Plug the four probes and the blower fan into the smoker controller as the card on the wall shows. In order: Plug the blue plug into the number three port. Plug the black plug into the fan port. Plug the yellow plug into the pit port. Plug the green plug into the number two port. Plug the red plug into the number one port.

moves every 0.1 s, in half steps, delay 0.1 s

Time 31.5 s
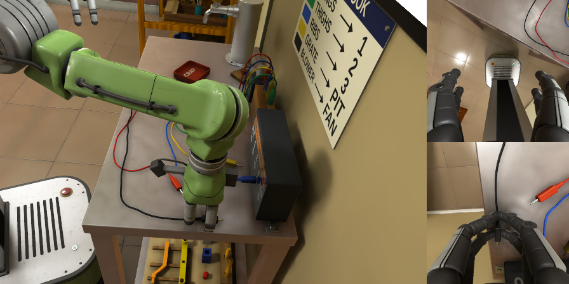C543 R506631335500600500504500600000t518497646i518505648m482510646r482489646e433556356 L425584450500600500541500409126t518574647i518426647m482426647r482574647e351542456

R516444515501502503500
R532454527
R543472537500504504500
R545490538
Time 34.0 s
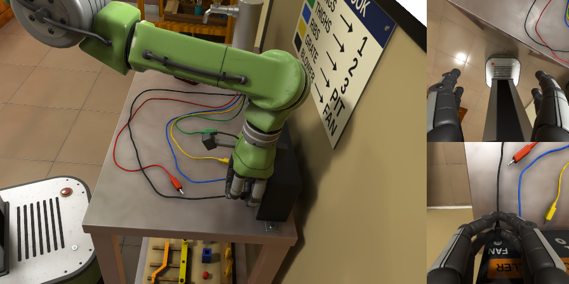C543 R524622344494600500500500600000t518497646i518505648m482510646r482489646e454544356 L425584450500600500541500409126t518574647i518426647m482426647r482574647e351542456

R520490498
R522490499
hold
hold
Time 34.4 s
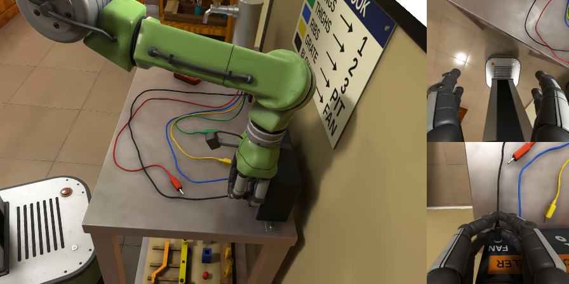C543 R525622344493600500500500600000t519497646i518505648m482510646r482489646e456542356 L424583450500600500541500409126t518574647i518426647m482426647r482574647e351542456

hold
R506496499
R493502500
R493504500
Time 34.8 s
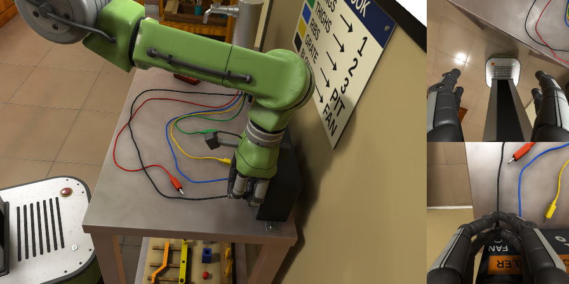C543 R525622344494600500500500600000t519497646i518505648m482510646r482489646e456543356 L425584450500600500541500409126t518574647i518426647m482426647r482574647e351542456

R494502501
hold
hold
Rt500525483i500461471m500464476r500537476
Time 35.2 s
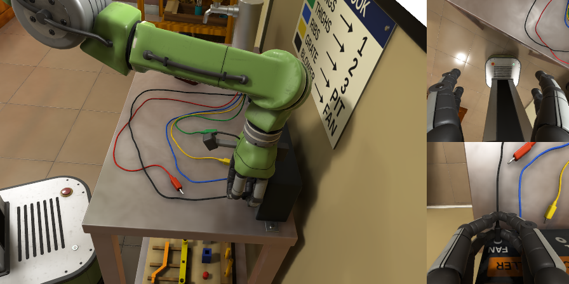C543 R525623344495600500500500600000t518497646i518505648m482510646r482488646e453544357 L425584450500600500541500409126t518574647i518426647m482426647r482574647e351542456

R497500501t500510492i500479486m500479489r500521489
Rt500492499i500504497m500500498r500501498
R497500501t500486500i500513499m500508500r500493500
Ri500515501m500509501r500493501
Ri500511501m500508501r500493501
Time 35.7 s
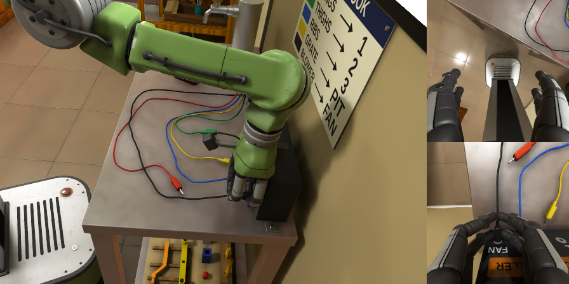C543 R525623344495600500500500600003t518489645i518508645m482513645r482486645e453544356 L425584450500600500541500409126t518574647i518426647m482426647r482574647e351542456

Ri500504501r500497501
hold
Rr500501500
Rm500502501
hold
R498496503
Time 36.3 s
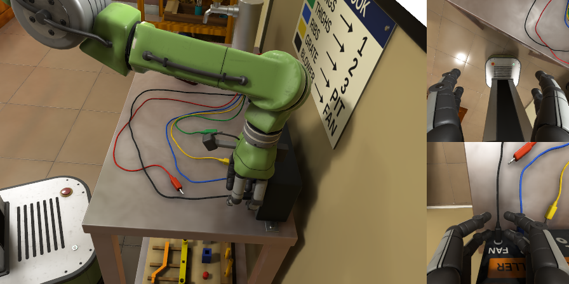C543 R525623344495600500500500600021t518482646i518518647m482519646r482481647e453544356 L425584450500600500541500409126t518574647i518426647m482426647r482574647e351542456

Rm500502501
hold
hold
R495486504t500494501i500506500m500508501r500495500
R490472512m500509501
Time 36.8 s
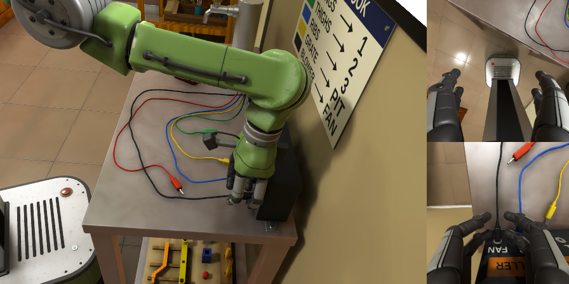C543 R525622344495600500500500600021t518482646i518518647m482519647r482481647e453544357 L425584450500600500541500409126t518574647i518426647m482426647r482574647e351542456

R484458537500506500500m500506500
R477456566501512498500t500499500m500501499
R475468588500518496500m500498499
R476488598500524496500
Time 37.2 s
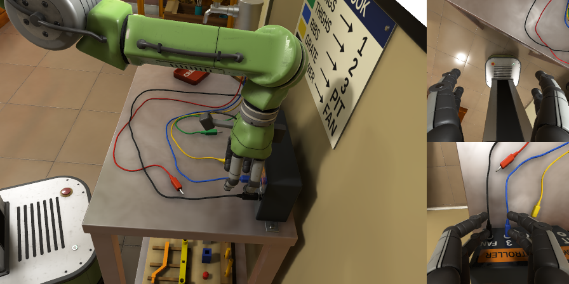C543 R522615351496600500504500600032t518476647i518524647m482526647r482476647e448547360 L425584450500600500541500409126t518574647i518426647m482426647r482574647e351542456

R480512599499524497500
R484532589499522497500
R488546564500520496500
R493550538500516496500
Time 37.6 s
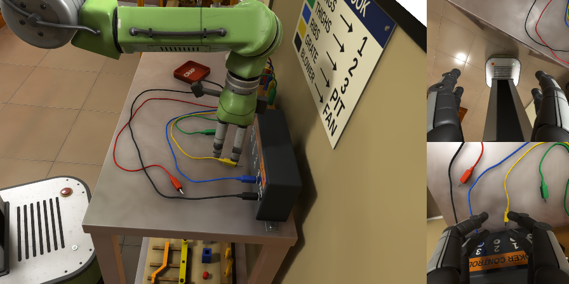C543 R518617371498600500521501598032t518476647i518524647m482524647r482476647e443551367 L425584450500600500541500409126t518574647i518426647m482426647r482574647e351542456

R495540516501510498500
R497526505
hold
hold
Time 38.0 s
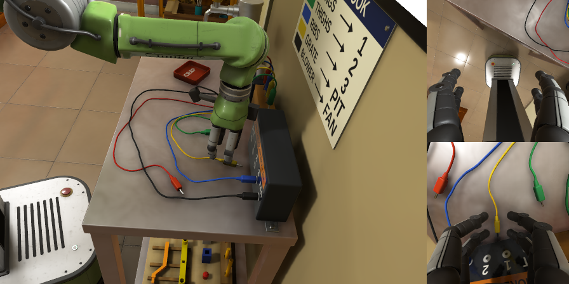C543 R518626376500600500529500596032t518476647i518524647m482524647r482476647e442553369 L425584450500600500541500409126t518574647i518426647m482426647r482574647e351542456

R497498501
hold
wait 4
R499500497
hold
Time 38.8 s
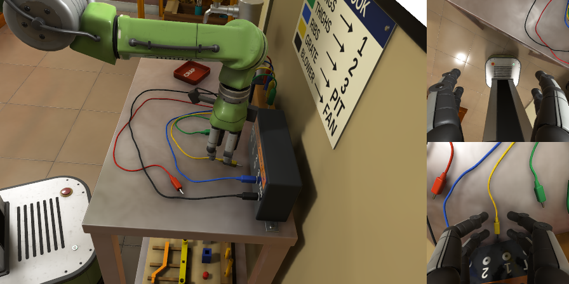C543 R518626376500600500528500596032t518476647i518524647m482524647r482476647e441553369 L425584450500600500541500409126t518574647i518426647m482426647r482574647e351542456

hold
hold
R497508498t500506500i500494500m500495500r500505500
R497520498500498500500
R497524498t500506500i500494500m500495500r500505500
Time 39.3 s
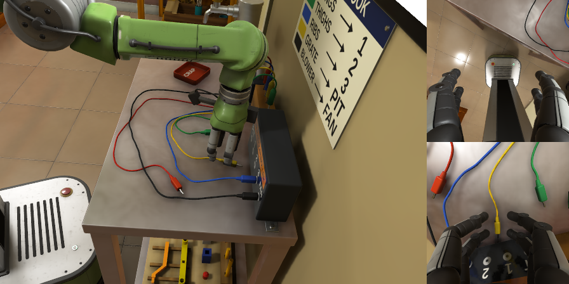C543 R518627376500600500528500596030t518478647i518523647m482523647r482477647e442553369 L425584450500600500541500409126t518574647i518426647m482426647r482574647e351542456

R500518500t500506500i500494500m500495500r500505500
R497512501t500506500i500494500m500495500r500505500
R497504501t500506500i500494500m500495500r500505500
R498500499t500506500i500494500m500495500r500505500
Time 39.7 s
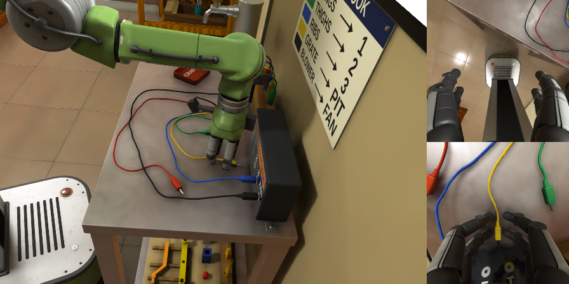C543 R518631376500600500528500596014t518486647i518516647m482517647r482483647e443553369 L425584450500600500541500409126t518574647i518426647m482426647r482574647e351542456

Rt500506500i500494500m500495500r500505500
Rt500506500i500494500m500495500r500505500
Ri500494500m500500499r500501500
Rt500506499i500493499m500500499
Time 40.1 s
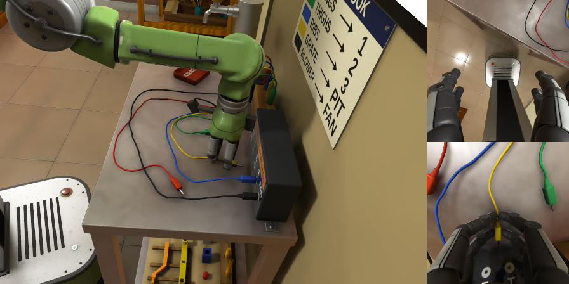C543 R518632375500600500528500596000t519493647i518509647m482513647r482487647e443553369 L425584450500600500541500409126t518574647i518426647m482426647r482574647e351542456

R497500501t500507499i500492499
Rt500503499i500496499r500503499
Rt500514493i500480490m500483493r500519492
Rt500525485i500465478m500467483r500534481
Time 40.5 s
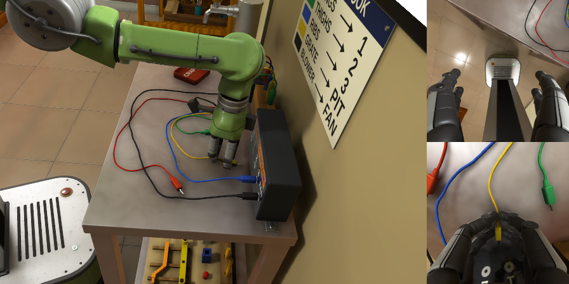C543 R518631376500600500528500596000t519494649i518508649m482514647r482487647e443553369 L425584450500600500541500409126t518574647i518426647m482426647r482574647e351542456

Rt500532478i500456466m500458472r500542471
Rm500459473
Ri500458468
hold
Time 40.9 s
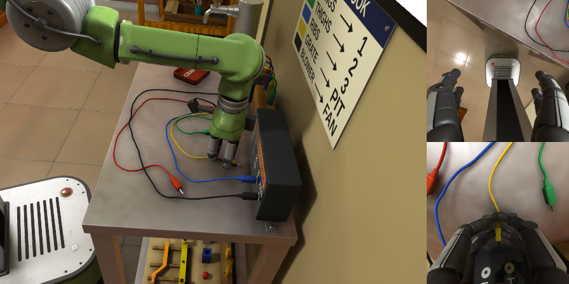C543 R518632376500600500528500596000t518496647i518506647m482511646r482490646e442553369 L425584450500600500541500409126t518574647i518426647m482426647r482574647e351542456

R497490501500498500500
R497478501500496500500
R500460504500488500500
R497450512500478500500
R496452526501472503500
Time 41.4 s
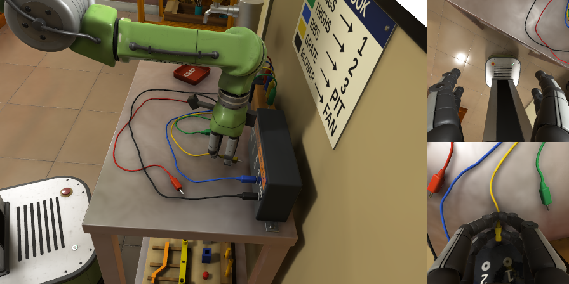C543 R517628376499600500524500597000t518496647i518506647m482511646r482490646e442553369 L425584450500600500541500409126t518574647i518426647m482426647r482574647e351542456

R491466537500472504500
R496482540501476503500
R500496538501482503500
R505504527502490501500
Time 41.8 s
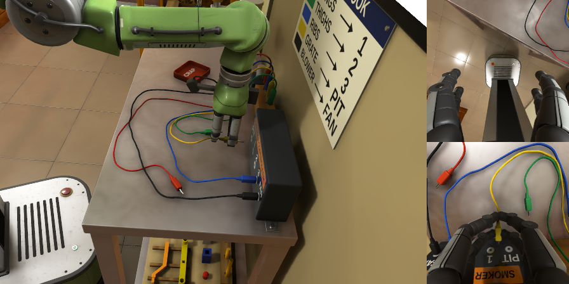C543 R517620382498600500505500600000t518496647i518506647m482511646r482490646e442552371 L425584450500600500541500409126t518574647i518426647m482426647r482574647e351542456

R506506513500496500500
hold
hold
hold
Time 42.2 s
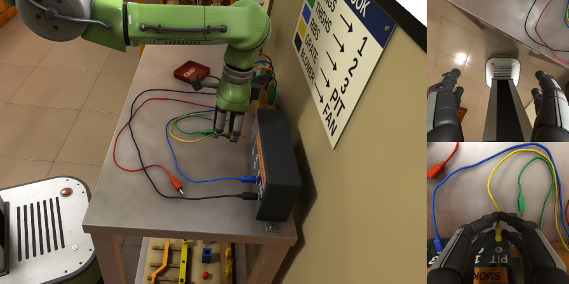C543 R518622386497600500500500600000t518496647i518506647m482511646r482490646e444551373 L425584450500600500541500409126t518574647i518426647m482426647r482574647e351542456

R498498499
hold
hold
hold
R507498500
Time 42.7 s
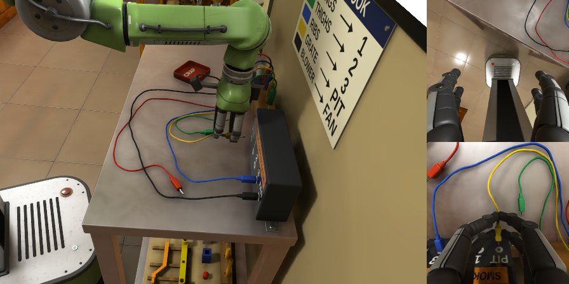C543 R518622386497600500500500600000t518496647i518506647m482511646r482490646e444551373 L425584450500600500541500409126t518574647i518426647m482426647r482574647e351542456

R516498501500502500500
R521500501
R516504501
R514502500
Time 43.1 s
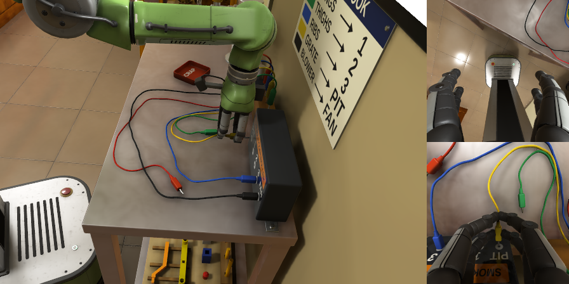C543 R521622386497600500501500600000t518496647i518506647m482511646r482490646e447549373 L425584450500600500541500409126t518574647i518426647m482426647r482574647e351542456

R512498500
R517494499
R520494498
R521494497
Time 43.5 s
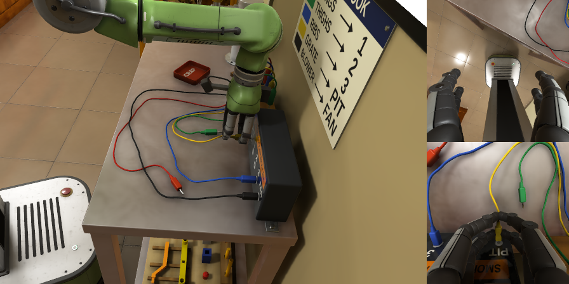C543 R524622386497600500501500600000t518496647i518506647m482512646r482490646e451547374 L425584450500600500541500409126t518574647i518426647m482426647r482574647e351542456

R523492498
R521490497
R523490498
R523490498
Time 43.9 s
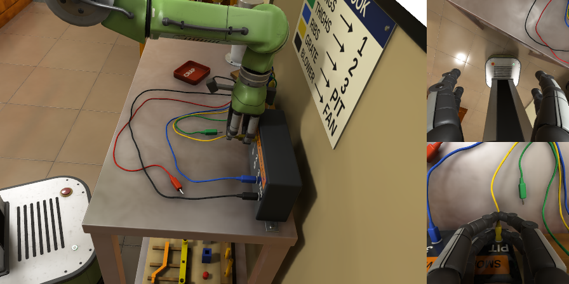C543 R526622386495600500501500600000t518496647i518506647m482512646r482490646e454544374 L424584450500600500541500409126t518574647i518426647m482426647r482574647e351542456

hold
hold
hold
hold
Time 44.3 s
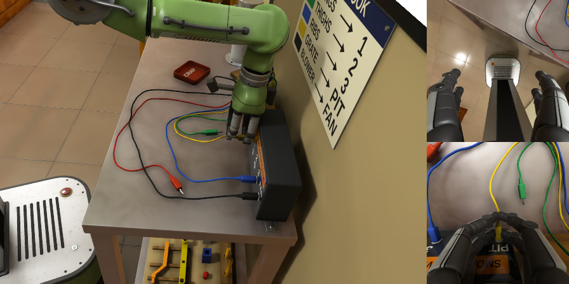C543 R526622386495600500501500600000t518496647i518506647m482512646r482490646e455544374 L424583450500600500541500409126t518574647i518426647m482426647r482574647e351542456

R506494499
R493500500
R493502500
hold
